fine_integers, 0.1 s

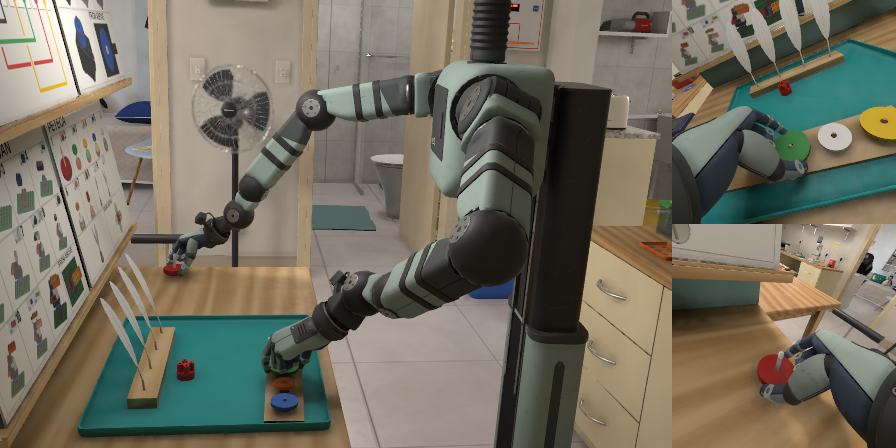R 676 -273 820, 44 37 -82, 66 -75 1, 28, tips 12 12 104, 12 66 105, 6 38 53, -8 35 48. L 388 212 828, 17 -41 -90, -93 -37 -1, 27, tips 12 -12 104, 13 -66 105, 6 -37 54, -8 -34 49. Base. Camera 325 1257 1364, -1 -96 -27, -100 0 4
67619,-27293,81983,-26333,-9941,-8340,2791,1233,1155,10446,1218,6616,10507,551,3797,5289,-817,3486,4766,38829,21180,82786,23478,-15938,5565,2670,1244,-1200,10423,1298,-6587,10500,553,-3673,5398,-833,-3371,4927,0,0,0

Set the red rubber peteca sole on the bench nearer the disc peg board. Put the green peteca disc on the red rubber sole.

66140,-25497,83700,-25956,-10583,-8204,1314,1269,2298,10329,1323,5560,10359,553,3800,5280,-816,3531,4717,38792,21207,82807,23476,-15938,5574,1188,1299,-2400,10248,1394,-5438,10315,551,-3717,5340,-834,-3415,4859,0,5,3
